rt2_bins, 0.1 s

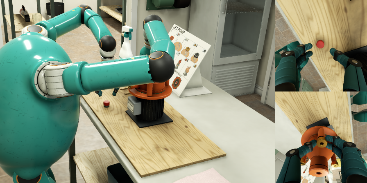R 422 -114 234, 9 16 -98, -93 37 -2, 21, tips 0 -19 145, 12 19 146, -12 18 146. L 324 115 85, 0 1 -100, 90 -43 -1, 46, tips 0 32 145, 12 -31 147, -12 -31 147. Base. Camera -228 -1359 813, 39 82 -42, 91 -42 4

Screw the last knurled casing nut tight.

0 128 128 128 132 134 86 243 128 128 128 128 128 128 128 128 128 128 128 128 128 128 128 161 128 128 128 128 128 128 128 128 128 128 128 128
